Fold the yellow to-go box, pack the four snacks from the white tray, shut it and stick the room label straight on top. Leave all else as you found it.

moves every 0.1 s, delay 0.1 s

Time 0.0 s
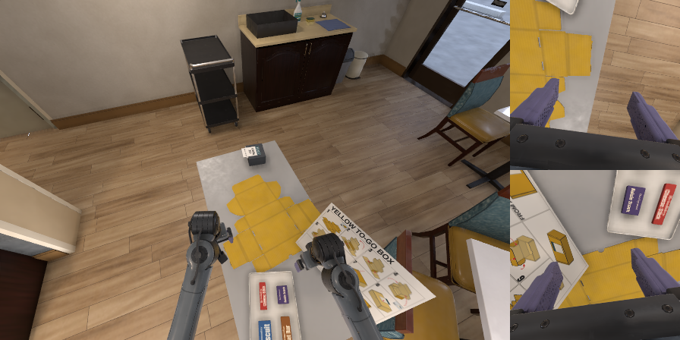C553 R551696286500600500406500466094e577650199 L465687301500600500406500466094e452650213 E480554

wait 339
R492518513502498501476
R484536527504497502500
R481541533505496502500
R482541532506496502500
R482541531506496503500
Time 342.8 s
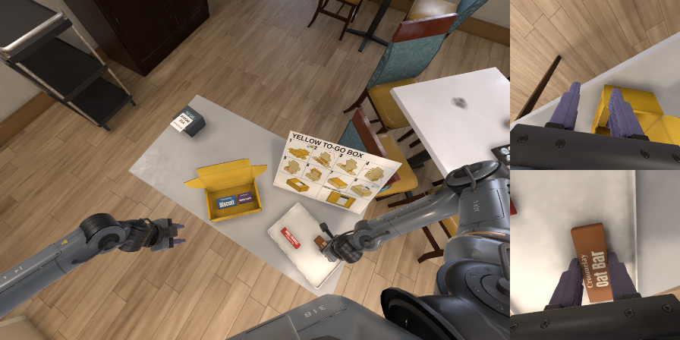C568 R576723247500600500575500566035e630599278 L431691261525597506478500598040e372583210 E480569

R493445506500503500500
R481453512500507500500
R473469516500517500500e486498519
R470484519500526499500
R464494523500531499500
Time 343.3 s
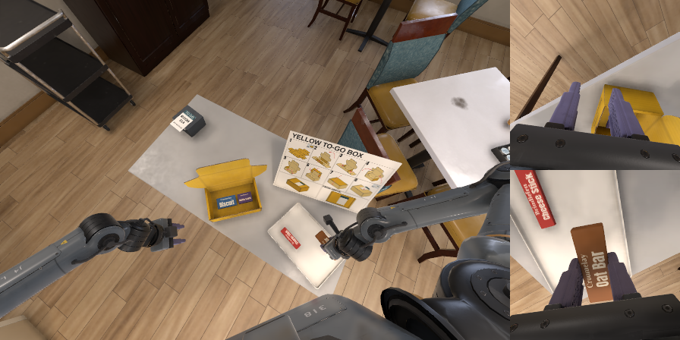C568 R567699253499600500586501551035e630593282 L431691261525597506478500598040e372583210 E480569

R459498526500532499500
R456500528500533500500
R453501529500534500500
R452501529500535500500
R452500530500535500500e453510520
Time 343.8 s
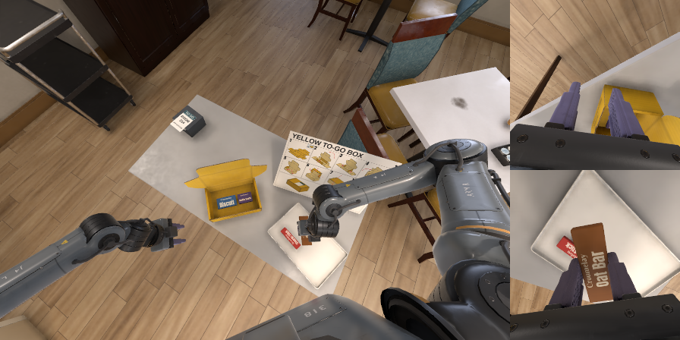C568 R544698268500600500600500491035e606603297 L431691261525597506478500598040e372583210 E480569

R452500530500535500500
R452500529500535500500
R452500529500535500500e455500513
R452500529500535500500e453492515
R452500531500535500500e455495510
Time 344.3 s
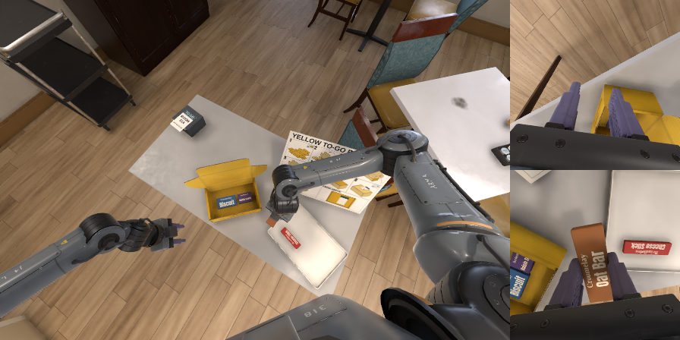C568 R517699284500600500573500431035e581604305 L431691261525597506478500598040e372583210 E480569

R453501529500534500500e456495507
R451502525500531500500e454495504
R449504522501525500500e452501497
R446508515501516500500e449505491
R444513508e445507485
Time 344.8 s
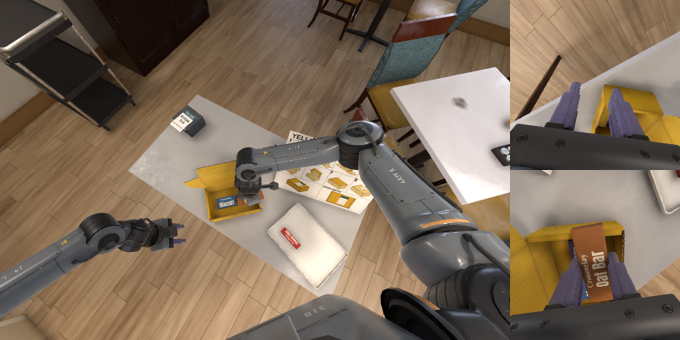C568 R490700298501600500525500403035e554604305 L431691261525597506478500598040e372583210 E480569

R458511503e459504487
R482504501500500501500
R499501501
hold
hold
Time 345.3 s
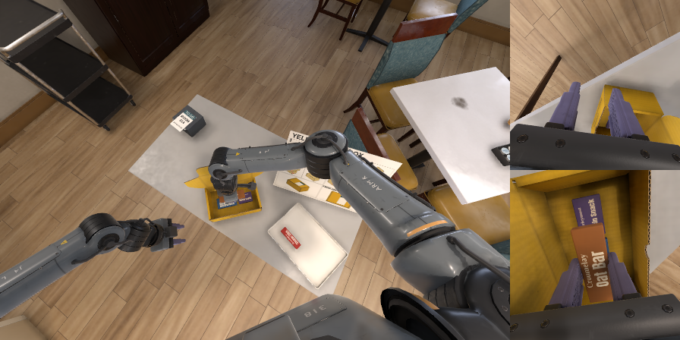C568 R476703300500600500522500402035e543605302 L431690261525597506478500598040e371583210 E480569

hold
R500514500
R500527500
R500532499
R500529500
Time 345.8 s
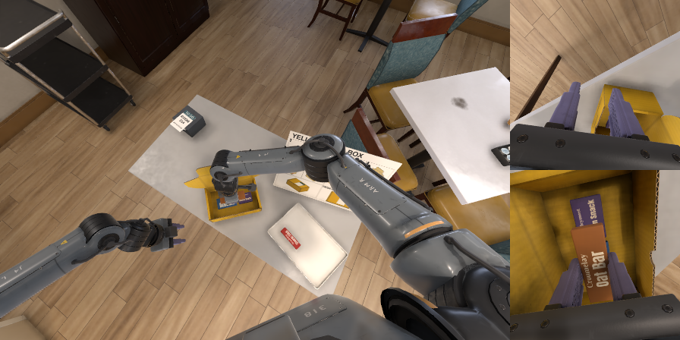C568 R476711300500600499522499402035e541609299 L431690261525597506478500598040e371583210 E480569

R500523501
R500516500501500500514
R500508500
hold
hold
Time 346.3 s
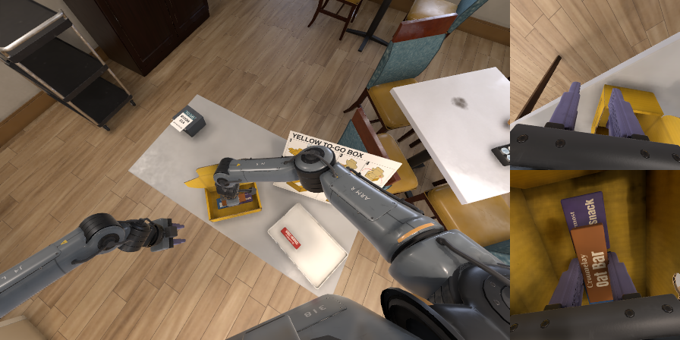C568 R476720300500600500522500402036e539613295 L431690261525597506478500598040e371583210 E480569

hold
hold
R500496500
R500474500
R501452500500499500504e513477519
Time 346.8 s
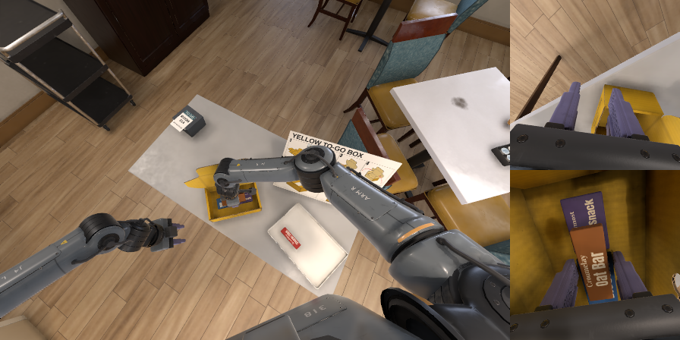C568 R476718299500600500522500402049e540611297 L431690261525597506478500598040e371583210 E480569

R509452496500491500500
R519465488499483500500
R529485481499474499500
R536499478500467499500
R538505475500465500500
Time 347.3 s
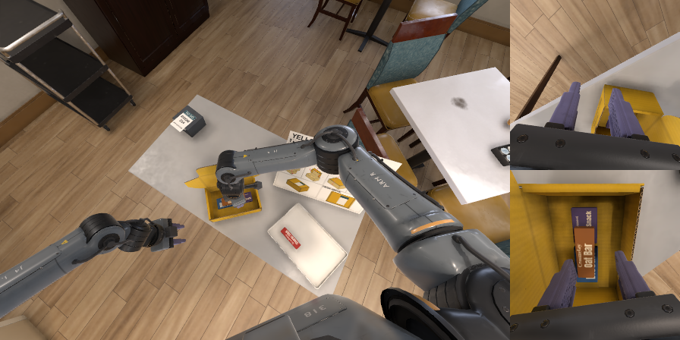C568 R485701294500600500551500414053e553603306 L431691261525597506478500598040e372583210 E480569

R539506475499464500500
R539506475499464500500
R538506475500465500500e522493505
R538506476500465500500
R538505476500465499500
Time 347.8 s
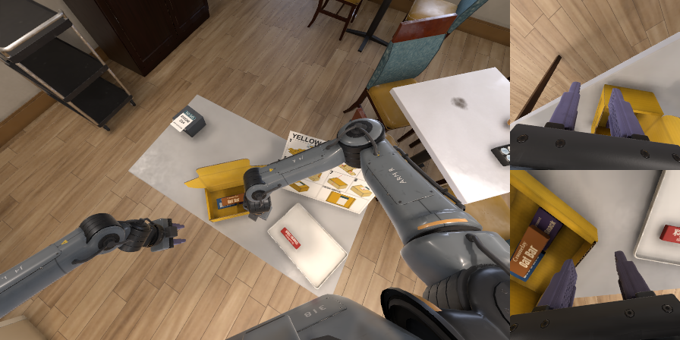C568 R506704280500600500594501465053e567600308 L431691261525597506478500598040e372583210 E480569

R538505475500465499500
R537506475499464500500
R538506476499464500500
R539506476500465500500e524501497
R538506476500465500500e535510490
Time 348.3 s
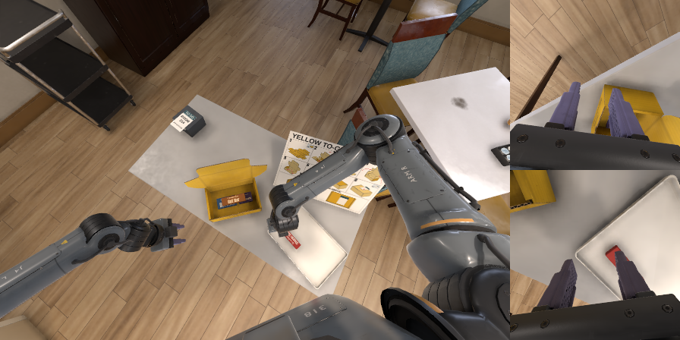C568 R527707266500600500595500532053e579600308 L431691261525597506478500598040e372583210 E480569

R536506477500467500500e542514485
R523503485500479500500e528509489
R507501495
hold
hold
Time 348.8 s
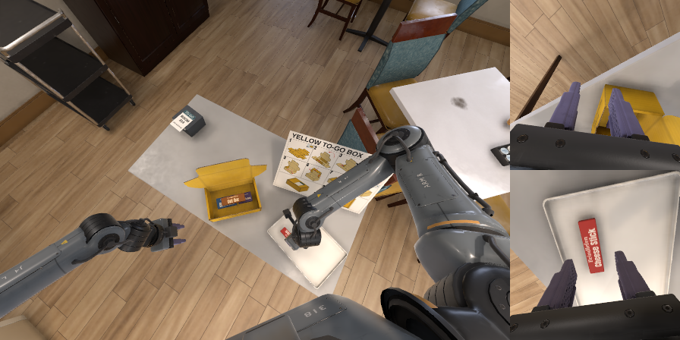C568 R539709258500600500576500566053e590604303 L431691261525597506478500598040e372583210 E480569

R499521500
R498540499e503525485
R498537498e505524484
R500523499500500500472
R500510501
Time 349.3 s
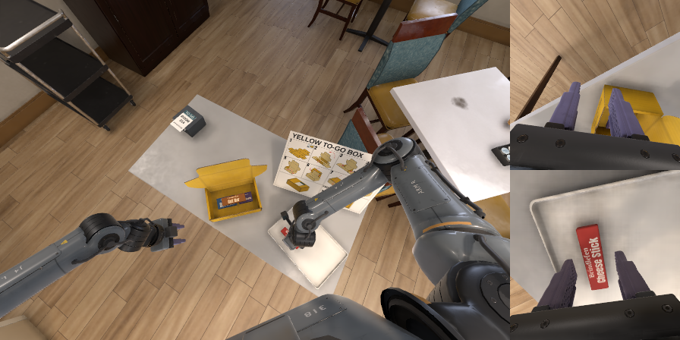C568 R539723258501600500576500565053e590612298 L431691261525597506478500598040e372583210 E480569

hold
R500500500
hold
hold
hold
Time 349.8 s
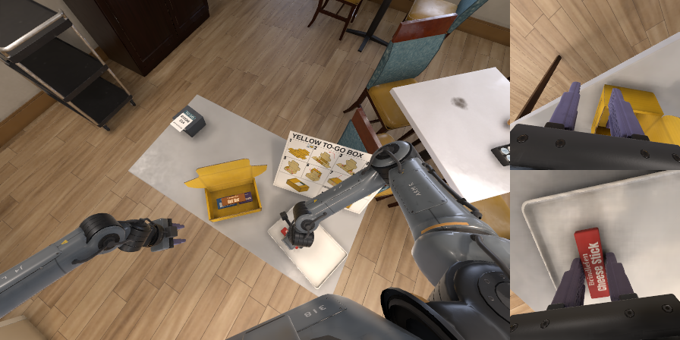C568 R538724258500600500576500565028e590612298 L431691261525597506478500598040e372583210 E480569

hold
R500500500500500500497
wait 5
R500474500
R499449501
R493446508500502500500
R486454513500507500500e490480514
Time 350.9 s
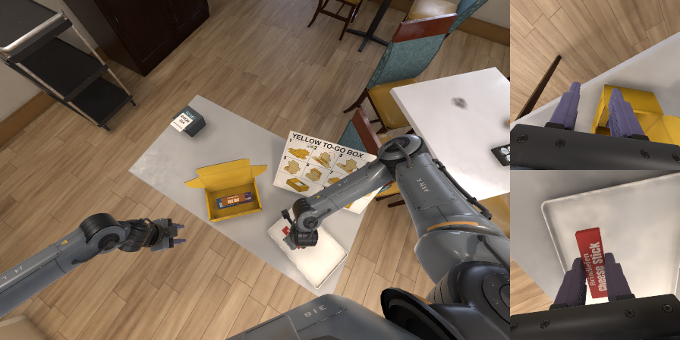C568 R537708259500600500576500564027e592606301 L431691261526597506478500598040e371583210 E480569

R483469515500518500500e486486511
R482484517500529499500
R480493518500534499500
R478496520500535500500
R476498521500535500500
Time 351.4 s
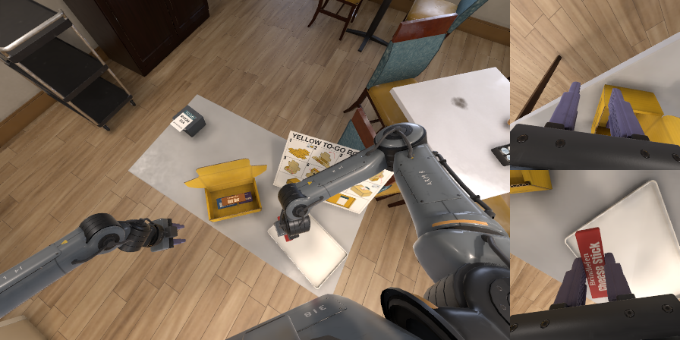C568 R527698269500600500598500518027e586602305 L431691261525597506478500598040e372583210 E480569

R475500523500535500500
R473501524500534500500
R474500524500534500500
R474500523500534500500e482501502
R474501523501535500500e478496505
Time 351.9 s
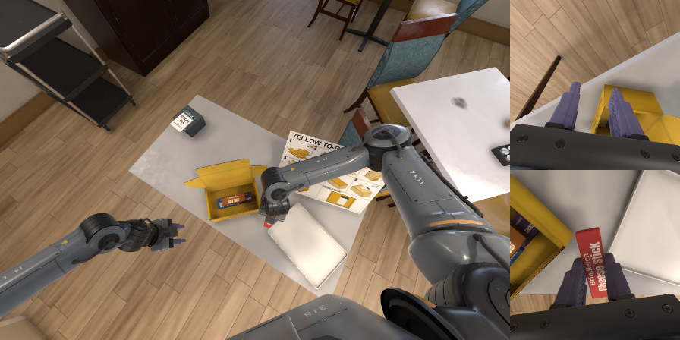C568 R513698282500600499589500454027e578604306 L431691261525597506478500598040e372583210 E480569

R473500524501535500500e476493505
R474500524500534500500e479497502
R474500522500534500500e481503499
R473501520500533500500e479506497
R468503519500529500500e473506496
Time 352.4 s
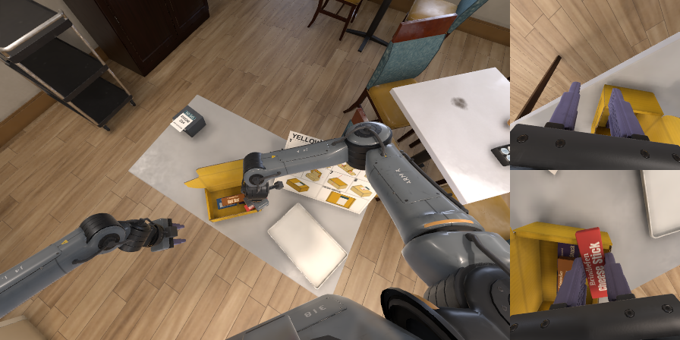C568 R498699294500600500542500409027e565604306 L431691261525597506478500598040e372583210 E480569

R462506517501522500500e465506494
R452511511501512500500e454505490
R449513506
R467508502
R489502500
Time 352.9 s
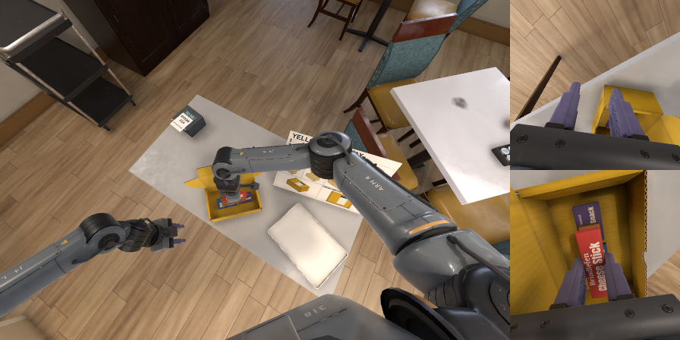C568 R475703299500600500522500402027e543607301 L430690261525597506478500598040e372583210 E480569

hold
R501500501500500501500
hold
hold
R501520500
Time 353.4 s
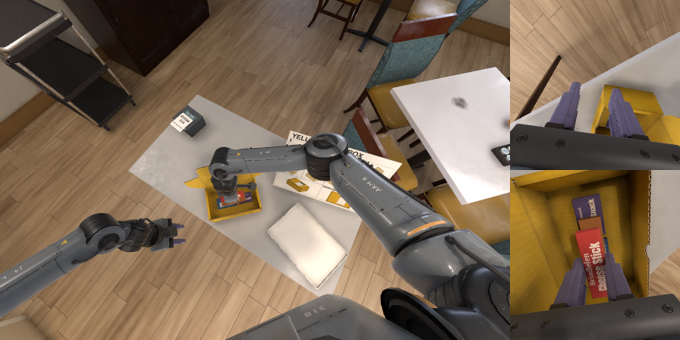C568 R476704300500600500522500402027e543607301 L431691261525597506478500598040e371583210 E480569

R500538500
R501534499
R500519500500500500516
R500508501
hold
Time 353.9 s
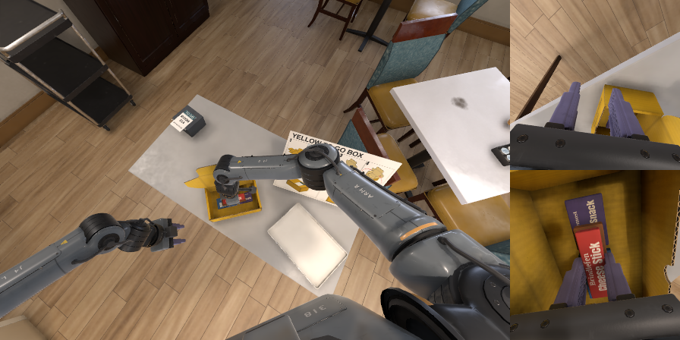C568 R476717300500600500522500402027e540612296 L431691261525597506478500598040e371583210 E480569

hold
hold
hold
R501496500
R501474500
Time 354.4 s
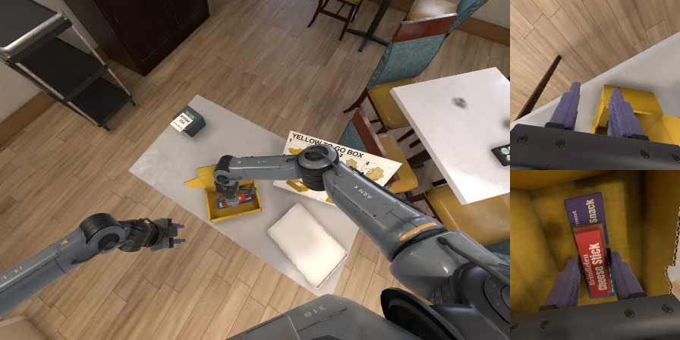C568 R476716300500600500522500402043e541612297 L431691261525597506478500598040e372583210 E480569

R505452501500500500540
R523453502500500500540e531479522
R544468501500500500540e543476524
R557481499500500499540e553480519
R562488500499500499540e558485512 L503501502
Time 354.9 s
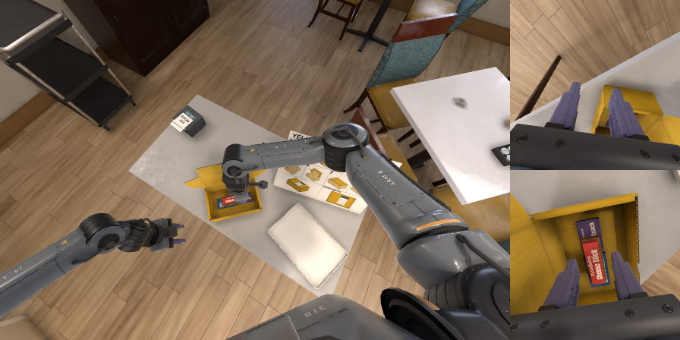C568 R492697300500600501522501402059e560601307 L431691261526597506478500598040e371583210 E480569

R561491506498500499535 L518504511
R560491513497500499500 L536507521
R558490523495500499500 L543508526
R551492526494500499500 L543508526e524513543
R529495518495500499500 L542508525
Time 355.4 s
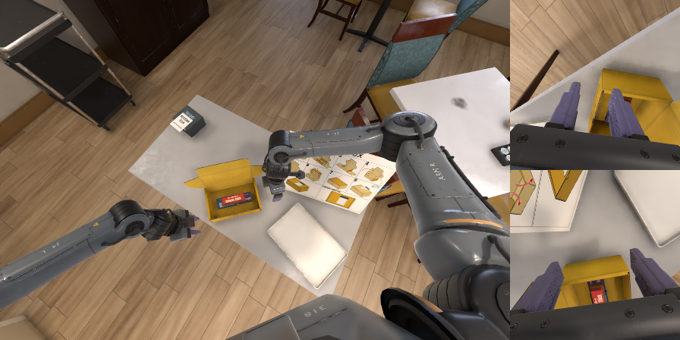C568 R524692308501600494522494403094e590594308 L448694271526597506478500598040e380589227 E480569

R509498506 L539507524
L523504513
L508501504
hold
hold
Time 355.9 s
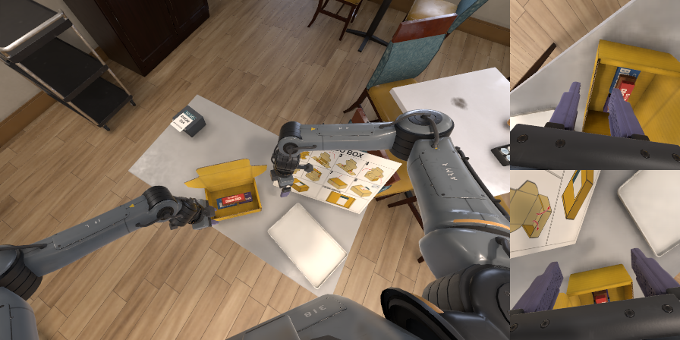C568 R526692310502600492522492403094e591593307 L459696278525597506478500598040e388593237 E480569

R493500526 L504517500
R487500547499500500500 L508533500
R490499535 L509536501
R497500511 L508530501500500500460e514515507
L505518499
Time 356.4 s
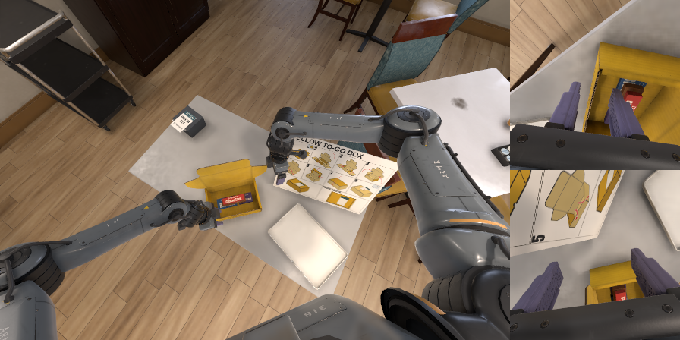C568 R522692323502600491522490403094e584593309 L463710278526597505478500598040e394601239 E480569

L501505501
R499499500500500500500
hold
hold
hold
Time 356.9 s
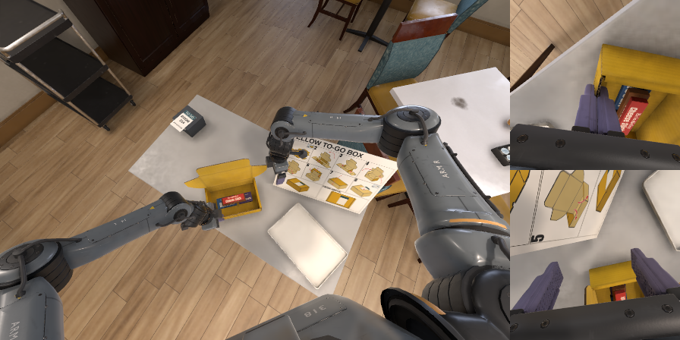C568 R522691323502600491522490403094e584592309 L463712278525597505478500598002e394602240 E480569

hold
R497500499 L500500500
R482500491 L500501500
R470500481 L501502500
R479501471e485501502
R496502465e499495502 L500503500
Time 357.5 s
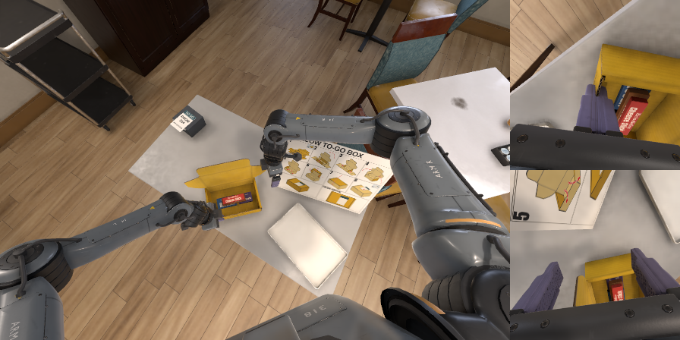C568 R514692317502600491522490403094e578594310 L463712278525597505478500598002e395602240 E480569

R500503466e500497501
R495503470
R494502481
hold
hold
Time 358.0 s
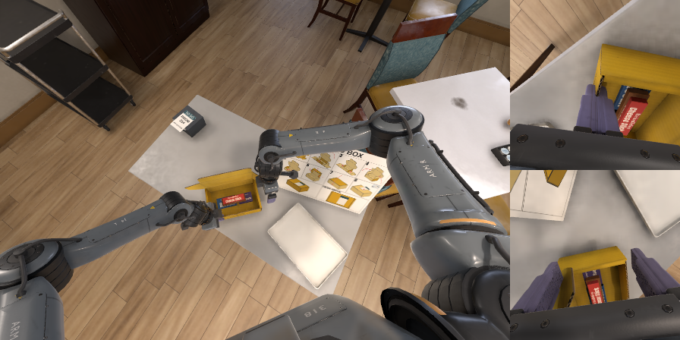C568 R512693303502600491522491403094e578594310 L463712278526597505478500598002e395602240 E480569

hold
R488499494503499501500
R476499490507499502500
R468499491509499502500
R467499497510500502500
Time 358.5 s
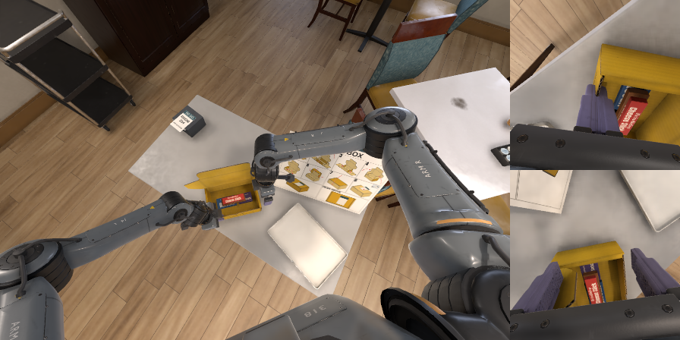C568 R506693301501600498522498403094e571595310 L463712278525597506478500597002e394602239 E480569

R469501507510500503500
R473503516508499502500 L501503499500501501500
R480504522505499501500
R486504523
R493503515
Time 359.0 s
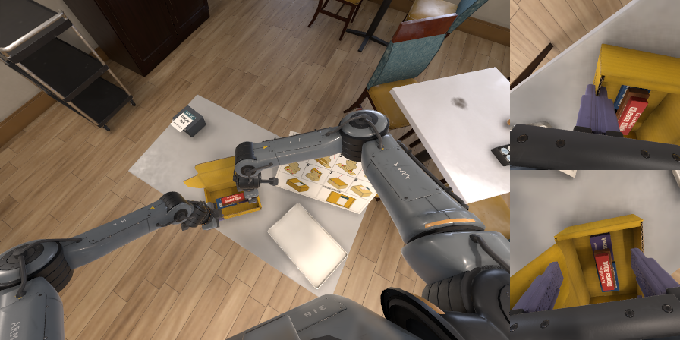C568 R492694307498599511522511403093e561597309 L463712278525597506477500597002e395602239 E480569

R498501506
hold
R501498498
R509487487e509492504
R517473478e514480508
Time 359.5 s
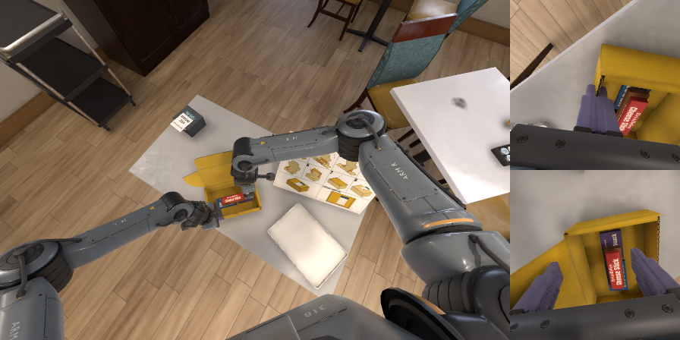C568 R492694309498599511522511403093e562595310 L463712278525597506477500597002e395602240 E480569

R521465479498500500500e514466511
R522461484496500499500e512458511
R524459489495500498500e514455509
R522465491495500500460e519458506
R510500484494500506460e522490501 L501501499
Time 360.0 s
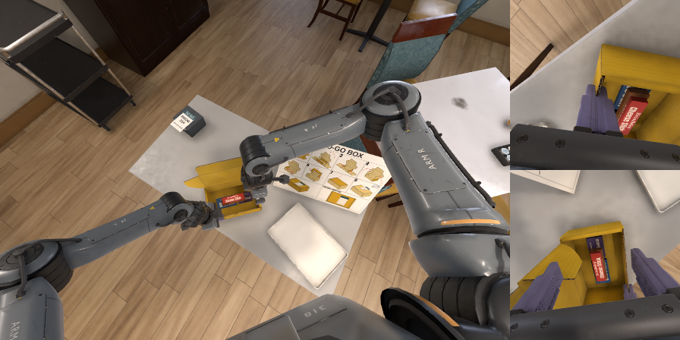C568 R503674300498600506522507403094e570574315 L463712278525597506477500597002e394602239 E480569

R496539474493499512460e522528495 L500500499500501500540
R490558468492499515460e523546490 L500500498500501500540
R490555472493500515463e523544487 L500500500500500500540
R495534483496500510500 L501500501500500500537
R499512494 L500500500
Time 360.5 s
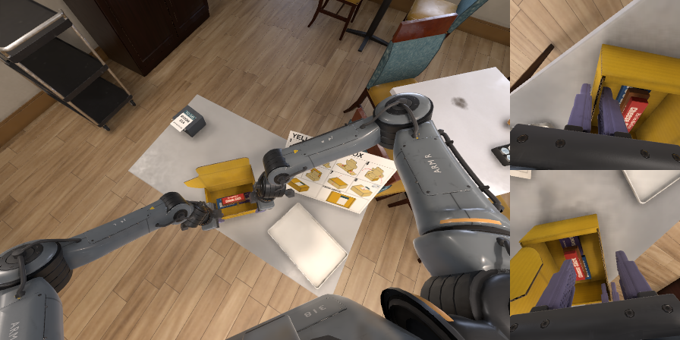C568 R501694287477597494522500403044e580591311 L463712278525597506478500597029e395602240 E480569

hold
L498496500
L494477499
L487458499500500501540
L473460502498500504540
